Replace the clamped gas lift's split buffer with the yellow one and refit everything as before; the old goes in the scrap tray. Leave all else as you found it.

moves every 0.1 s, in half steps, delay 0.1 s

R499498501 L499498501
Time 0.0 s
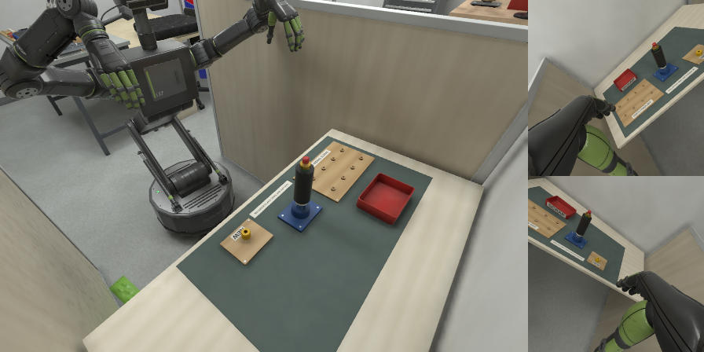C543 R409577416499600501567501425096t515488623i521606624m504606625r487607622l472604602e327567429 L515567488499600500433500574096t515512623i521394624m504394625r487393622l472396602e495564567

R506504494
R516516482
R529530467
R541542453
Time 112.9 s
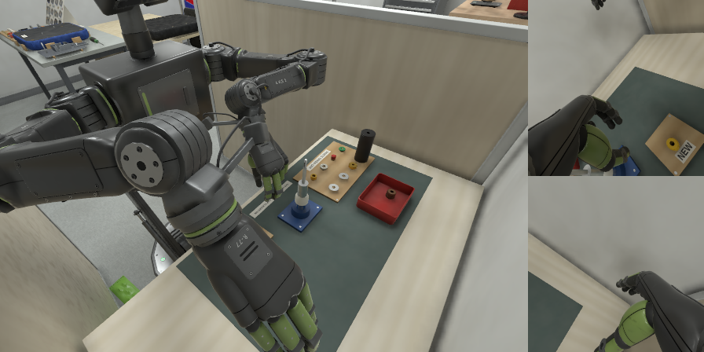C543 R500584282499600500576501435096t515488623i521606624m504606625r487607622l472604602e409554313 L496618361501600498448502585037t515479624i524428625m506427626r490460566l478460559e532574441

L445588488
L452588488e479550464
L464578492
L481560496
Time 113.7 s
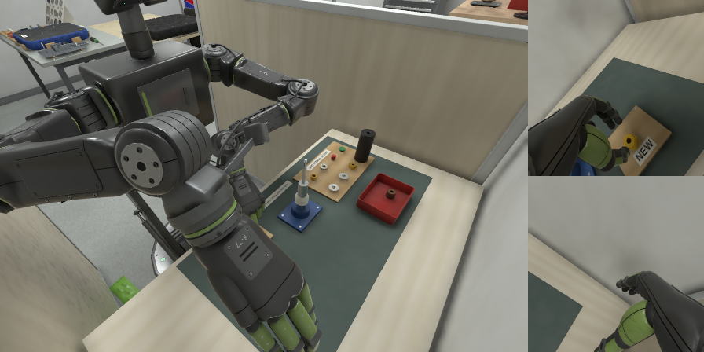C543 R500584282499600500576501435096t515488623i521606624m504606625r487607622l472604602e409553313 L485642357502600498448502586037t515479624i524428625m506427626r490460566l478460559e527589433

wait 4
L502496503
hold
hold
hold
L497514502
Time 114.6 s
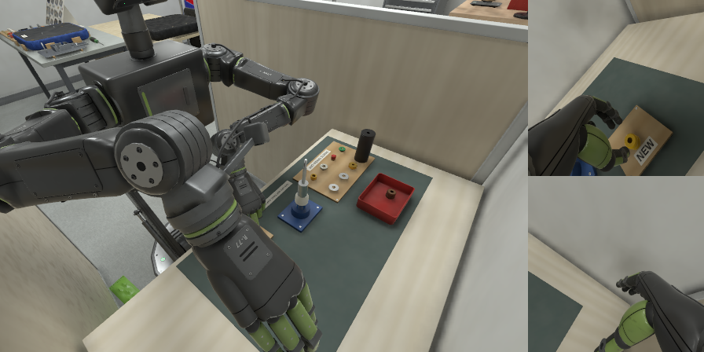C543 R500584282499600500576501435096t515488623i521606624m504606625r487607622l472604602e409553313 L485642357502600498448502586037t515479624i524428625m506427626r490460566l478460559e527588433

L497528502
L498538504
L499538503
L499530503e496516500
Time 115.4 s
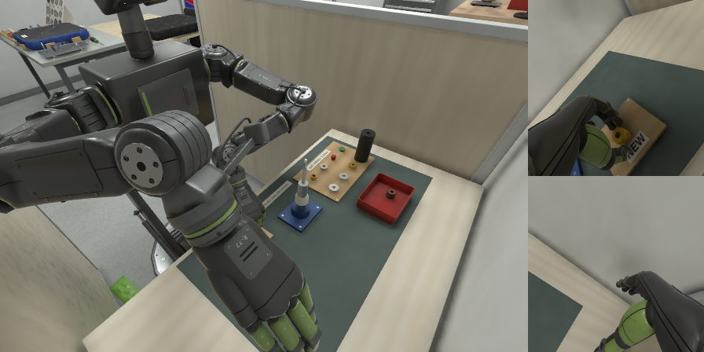C543 R500584282499600500576501435096t515488623i521606624m504606625r487607622l472604602e409553313 L485652358502600498448502586030t515476624i524430625m506430626r490460566l478460559e526594433

L499498503t500496500m500505500
Lt500497500i500504500m500504500r500500501
Lt500501500i500505500m500501500
hold
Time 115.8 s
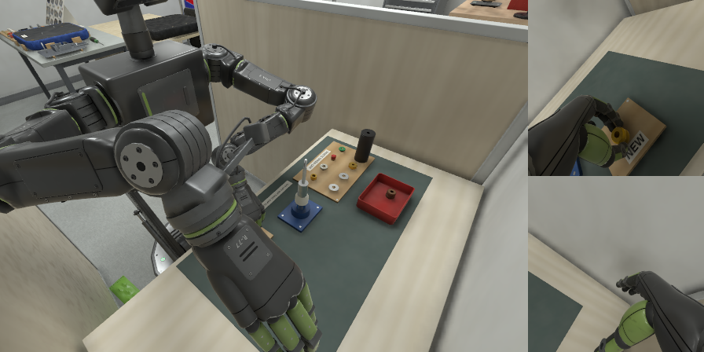C543 R500584282499600500576501435096t515488623i521606624m504606625r487607622l472604602e409553313 L485652358502600498448502585023t515472624i524434625m506434625r490460566l479461559e526594433

Lt500497499i500501499m500502499r500499499
Lt501491498i499500499m500504498r500500497l500499498
Lt500494499i500499500m500502499l501500497
Lt500495499r500500497
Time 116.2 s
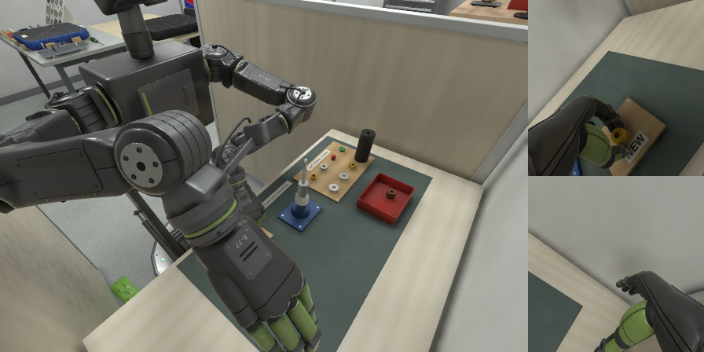C543 R500584282499600500576501435096t515488623i521606624m504606625r487607622l472604602e409553313 L485652358502600498448502586021t515471624i524435625m506435625r490460565l479461558e526594433

Lt500495499i500502500m500503499r500500497l500500498
Li499503499m500504499r500500497l500500498
L501496502t500494499i499503499r500500497l500500498
L501484502r500500497l501499498
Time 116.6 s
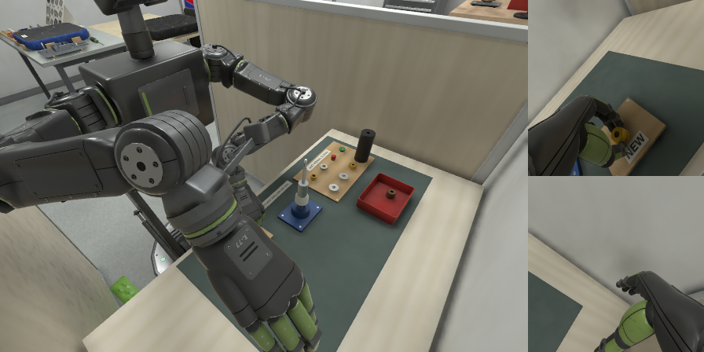C543 R500584282499600500576501435096t515488623i521606624m504606625r487607622l472604602e409553313 L485652358502600498448502586021t515471624i524435625m506435625r490460561l479461555e526594433

L501470502t500493499m500504499r500499498l501499498
L502450503t500493498r500499498
L509432506l500499498
L524418515i500503499r499499498e521450522
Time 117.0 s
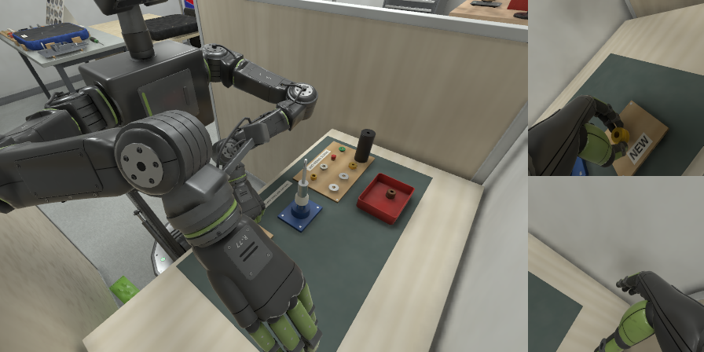C543 R500584282499600500576501435096t515488623i521606624m504606625r487607622l472604602e409553313 L486645358502600498448502586020t515471624i523436625m506435625r491460559l479460553e527589434

L541412523t500493498m500505498e525442536
L548408526l500499499e526442545
L549408528t500492498r500499499e524448549
Re504502502 L549408528l500499499e521448551
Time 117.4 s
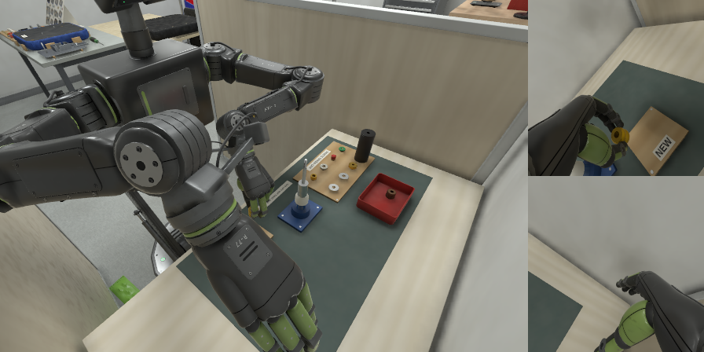C543 R500584282499600500576501435096t515488623i521606624m504606625r487607622l472604602e409553313 L493629361502600498448503585020t515471624i524436625m506435625r490459557l479459552e532580440

L549408528r500499499e516446551
L549408528
L551406527t500491498r500499499
L554412529
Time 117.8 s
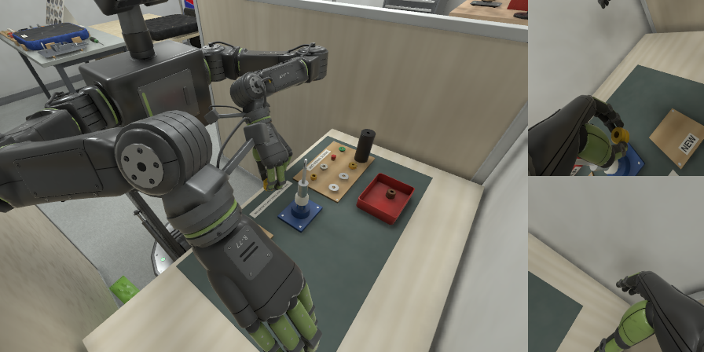C543 R500584282499600501576501435096t515488623i521606624m504606625r487607622l472604602e409553313 L504607368501600498448502586020t515471624i524436625m506435625r490458556l478458551e536567454

L558418531m500505498
L569442537
L574466541
L563488535
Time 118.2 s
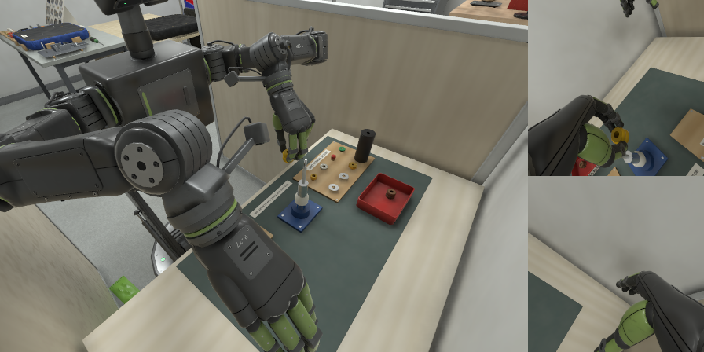C543 R500584282499600500576501435096t515488623i521606624m504606625r487607622l472604602e409553313 L518592375501600498448502586020t515471624i524436625m506435625r490457556l478458551e537564466

L545498526
L522502512
L505500504
hold
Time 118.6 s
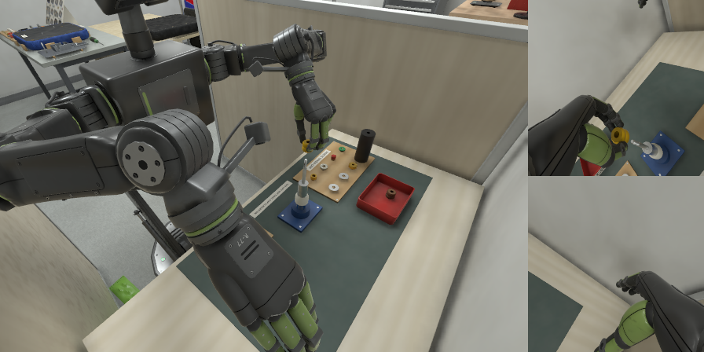C543 R500584282499600500576501435096t515488623i521606624m504606625r487607622l472604602e409553313 L526592380501600498448502586020t515471624i524436625m506435625r490457556l478458551e537565471

hold
hold
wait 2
L496498500
hold
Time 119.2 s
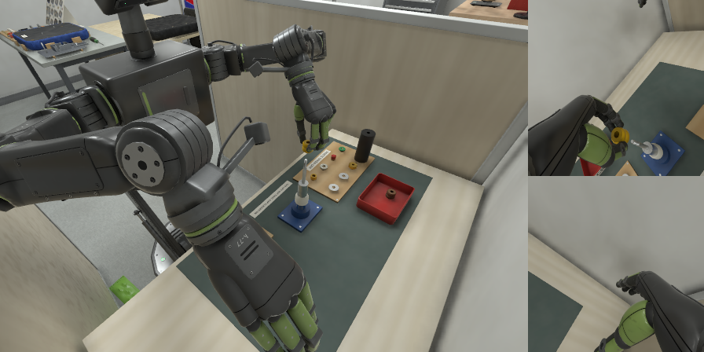C543 R500584282499600500576501435096t515488623i521606624m504606625r487607622l472604602e409553313 L526592379501600498448502586020t515471624i524436625m506435625r490457556l478458551e537565471

hold
hold
L498518504e500504504
L496538505e501510509
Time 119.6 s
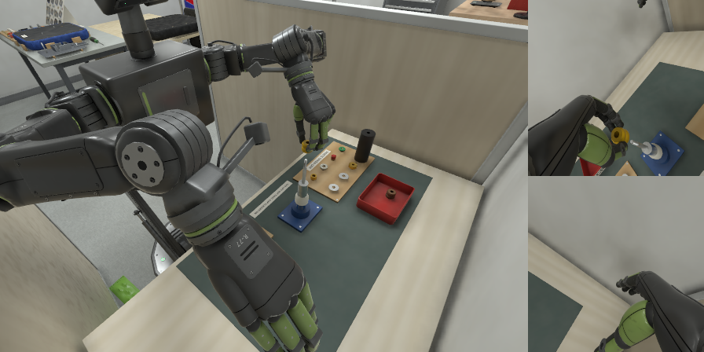C543 R500584282499600500576501435096t515488623i521606624m504606625r487607622l472604602e409553313 L526593379501600498448502586020t515471624i524436625m506435625r490457556l478458551e537565471

L498542504e502518506
L498536504
L498538501
L498548501
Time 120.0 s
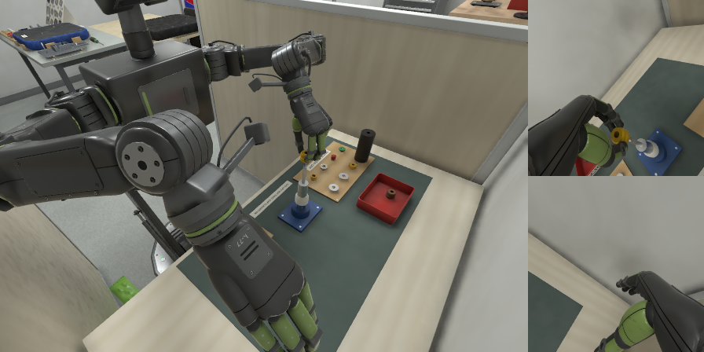C543 R500584282499600500576501435096t515488623i521606624m504606625r487607622l472604602e409553313 L525602380501600498448502586020t515471624i524436625m506435625r490457556l478458551e538569473

L498554501
L498556501
L497554502
L497552502
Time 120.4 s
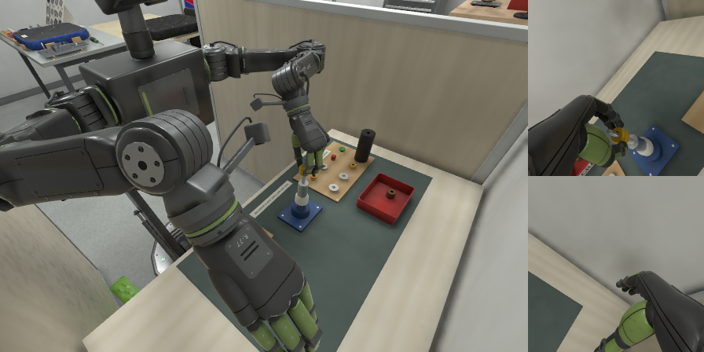C543 R500584282499600500576501435096t515488623i521606624m504606625r487607622l472604602e409553313 L526615380501600498448502586020t515470624i524436625m506435625r490457556l478458551e538575474

L497540502
L498526501
L498512501
hold
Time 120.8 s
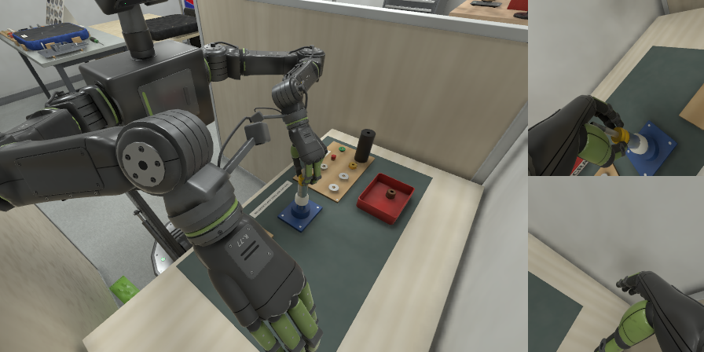C543 R500584282499600500576501435096t515488623i521606624m504606625r487607622l472604602e409553313 L526621380501600498448502586020t515470624i524436625m506435625r490457556l478458551e538579474

Lt502491498
hold
Lt501494499m500505499
Lt500498500i500501500m500502500
L497498502t500501500i500499500m500499500
Lt500503500i500497500m500497500
L498494501t500505500i500495500m500495500
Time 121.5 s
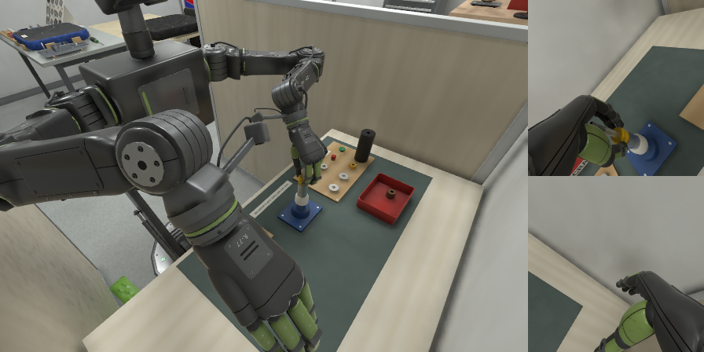C543 R500584282499600500576501435096t515488623i521606624m504606625r487607622l472604602e409553313 L525621380501600498448502586022t515471624i524435625m506434625r490457556l478458551e538579474

L498474501t500507500i500494500m500494500r500501504l500502504e501480497
Re504506500 L499448503t500505500m500496500r500501503l500501503
L499422503r500502507l501502506
L504416509t500498500r500502508l501502506
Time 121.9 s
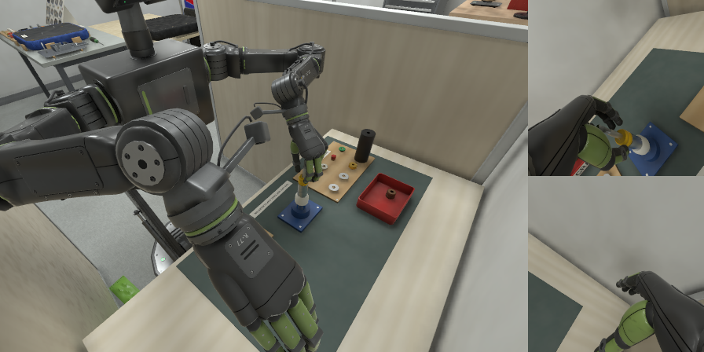C543 R500584282499600500576501435096t515488623i521606624m504606625r487607622l472604602e409554313 L525614380501600498448502586034t515478624i524429625m506428625r490458559l478459554e538574474

L514456534500502500500t501493499i500501500m500503499r500501506l501501505
L525514560500502500500t500498500i500502500m500503500
L530554573500504500500t500497499i500501500
L531568575t500502501i500501501r500500501e481526593
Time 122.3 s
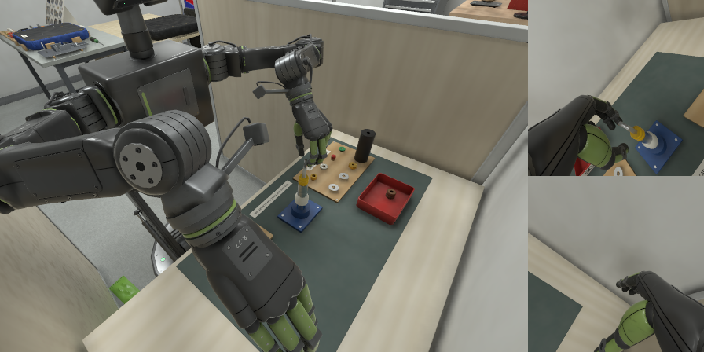C543 R500584282499600500576501435096t515488623i521606624m504606625r487607622l472604602e409554313 L529609388501600498449502586029t515474624i524430625m506430625r490460565l479461559e536575486

L530572573500502500500t500497500i499500500m500501500r499500500
L528570570500502500500t500502500i500499500r500500501
L528572570500504500500t500501500i500501500
L527572568
